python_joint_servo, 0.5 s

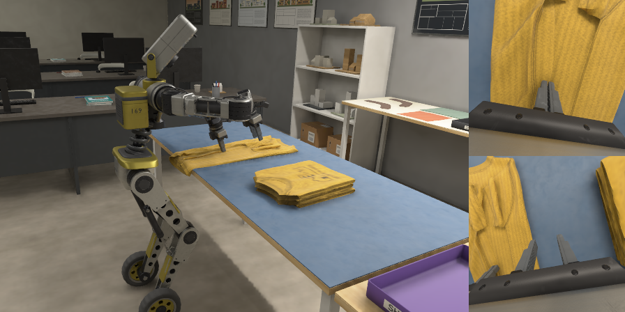R joints 92 57 -92 118 -109 79 63, 465 -217 141, 38 0 -93, 0 -100 0, 40. L joints 60 17 -82 109 -135 96 86, 394 5 20, 31 0 -95, 0 -100 0, 2. Torso joints 379. Base. Camera -471 -1730 646, 45 83 -32, 88 -47 3
right.servo_j([1.605, 0.989, -1.604, 2.059, -1.900, 1.374, 1.101])
right.gripper.move(0.040)
left.servo_j([1.053, 0.301, -1.437, 1.904, -2.362, 1.681, 1.506])
left.gripper.move(0.002)
torso.move(0.379)
base.move(0.000, 0.000, 0.000)

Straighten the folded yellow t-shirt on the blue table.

left.servo_j([1.062, 0.285, -1.428, 1.932, -2.349, 1.719, 1.531])
left.gripper.move(0.000)
